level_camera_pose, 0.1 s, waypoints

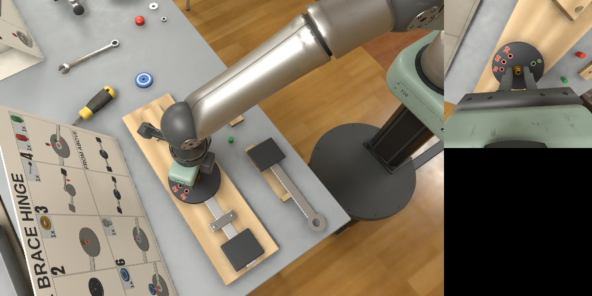R -56 747 288, 1 100 0, 30 0 95, 24. Camera 791, 0 90 43, 100 -1 0
R486687322501600500530500595024

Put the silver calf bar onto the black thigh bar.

R490681320501600500530500596024
